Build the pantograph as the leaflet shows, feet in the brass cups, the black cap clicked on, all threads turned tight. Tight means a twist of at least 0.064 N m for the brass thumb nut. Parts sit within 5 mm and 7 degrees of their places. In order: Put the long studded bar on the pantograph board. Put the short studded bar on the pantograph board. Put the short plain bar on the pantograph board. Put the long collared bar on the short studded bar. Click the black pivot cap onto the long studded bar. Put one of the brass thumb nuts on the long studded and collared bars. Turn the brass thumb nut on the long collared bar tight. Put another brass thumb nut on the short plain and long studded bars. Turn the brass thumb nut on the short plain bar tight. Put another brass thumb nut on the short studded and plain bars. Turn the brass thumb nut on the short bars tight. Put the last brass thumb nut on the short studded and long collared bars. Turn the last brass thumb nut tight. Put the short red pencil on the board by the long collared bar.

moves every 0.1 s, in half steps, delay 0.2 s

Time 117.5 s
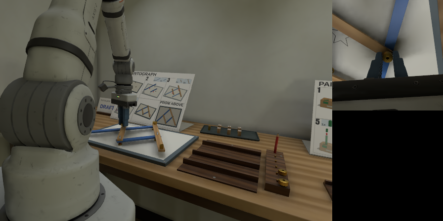C511 R460552444500600500454500589019e457429378

R500502500500620500500
R500502500500620500500
R500502500500620500500
R500502500500618500500
R500502500500618500500
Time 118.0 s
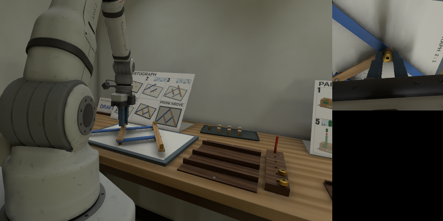C511 R460552444500600500550500586019e457429378

R500502500500620500500
R500502500500620500500
R500502500500620500500
R500502500500620500500
R500502500500620500500
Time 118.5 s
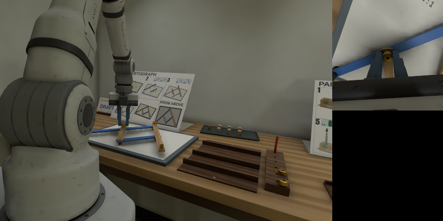C511 R460552444500600500598500482019e457429378

R500502500500620500500
R500502500501620498500
R500502500501620498500
R500502500500620500500
R500502500500620500500
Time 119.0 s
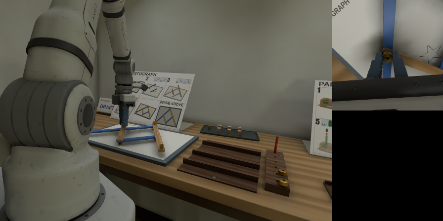C511 R460552444501600500537500407019e457429378

R500502500500620500500
R500502500500620500500
R500502500501620498500
R500502500501618498500
R500500500502610501500
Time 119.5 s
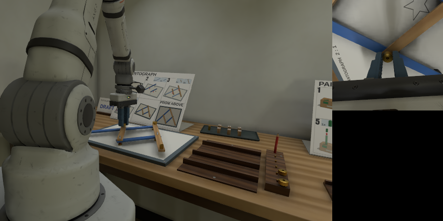C511 R460552444500600500425500434019e457429378

R500500500502570501500
R500500500500526500500
hold
hold
R500500500500500500510
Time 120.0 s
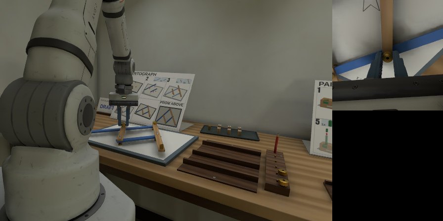C511 R460552444500600500402500481019e457429378

R500500500500500500508
hold
hold
R500500500500492500500
R500500500500450500500
R500500500500406500500
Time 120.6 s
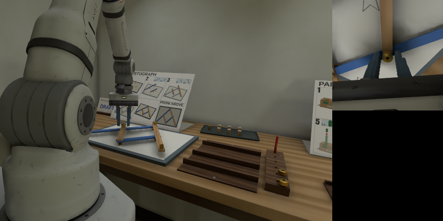C511 R460552444500600500402500479027e457429378

R500500500500386500500
R500500500500382500500
R500500500500382500500
R500500500500382500500
R500500500500382500500
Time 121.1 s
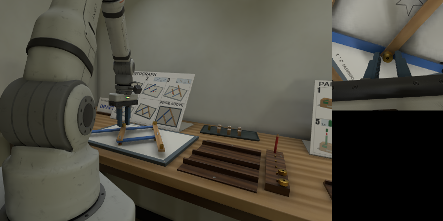C511 R460552444500600500456500410027e457429378

R500500500499382502500
R500500500497382501500
R500500500498382499500
R500498500500382500500
R500498500500382500500
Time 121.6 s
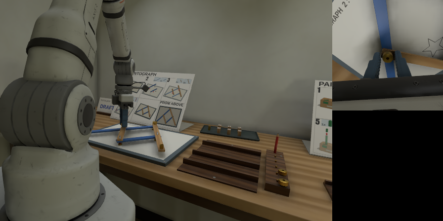C511 R460552444500600500561500421027e457429378

R500500500500382500500
R500500500500380500500
R500500500499380502500
R500500500499382502500
R500500500500382500500
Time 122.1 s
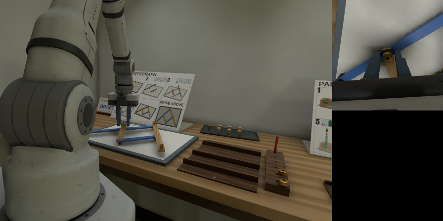C511 R460552444500600500598500521027e457429378

R500500500500382500500
R498500499500382500500
R500500500500382500500
R501498498500382500500
R501498498500382500500
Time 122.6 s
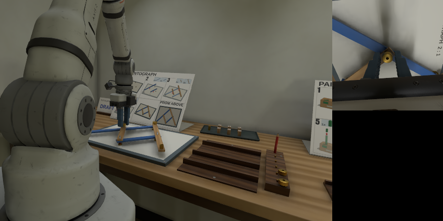C511 R460552444500600500524500597027e457429378

R500500500500382500500
R500500500500382500500
R500500500500382500500
R500500500499390502500
R500500500499430502500
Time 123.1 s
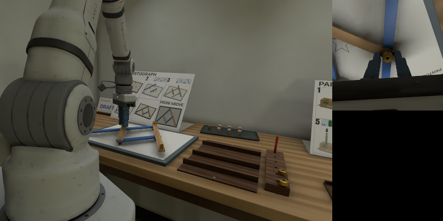C511 R460552444500600500417500556027e457429378

hold
hold
hold
R500500500500500500487
hold
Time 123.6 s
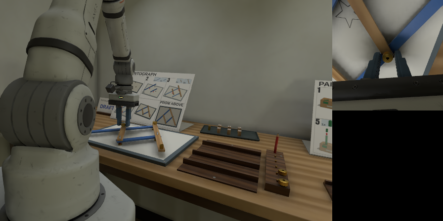C511 R460552444500600500404500528027e457429378

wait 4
R500500500500500500490
hold
R500500500501526498500
R500500500501574498500
R500500500500608500500
